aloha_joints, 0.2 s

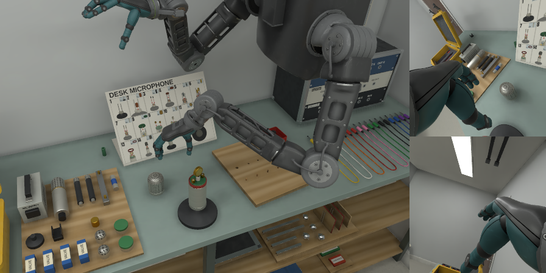R joints 36 15 -29 127 -6 -67 44, 583 -62 629, 76 30 -57, 61 -7 79, 96, tips 15 -12 123, 21 106 124, 4 106 125, -13 107 122. L joints 14 22 -43 119 10 -79 27, 442 37 239, 0 0 -100, -92 40 0, 74, tips 15 -2 124, 21 -92 126, 4 -92 125, -12 -92 122. Torso joints 601. Base. Camera 734 885 1009, -33 -71 -62, -91 41 2
[0.236, 0.382, -0.748, 2.075, 0.178, -1.373, 0.467, 0.77, 0.015, -0.002, 0.124, 0.021, -0.092, 0.126, 0.004, -0.092, 0.125, -0.012, -0.092, 0.122, 0.630, 0.260, -0.508, 2.225, -0.103, -1.172, 0.769, 1.00, 0.015, -0.012, 0.123, 0.021, 0.106, 0.124, 0.004, 0.106, 0.125, -0.013, 0.107, 0.122, 0.601, 0.000, 0.000, 0.000]

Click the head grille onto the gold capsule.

[0.259, 0.232, -0.807, 1.887, -0.004, -1.350, 0.608, 0.77, 0.015, -0.002, 0.124, 0.021, -0.092, 0.125, 0.004, -0.092, 0.125, -0.012, -0.092, 0.122, 0.629, 0.260, -0.508, 2.225, -0.102, -1.171, 0.769, 1.00, 0.015, -0.012, 0.123, 0.021, 0.106, 0.124, 0.004, 0.106, 0.125, -0.013, 0.107, 0.122, 0.601, 0.000, 0.000, 0.000]
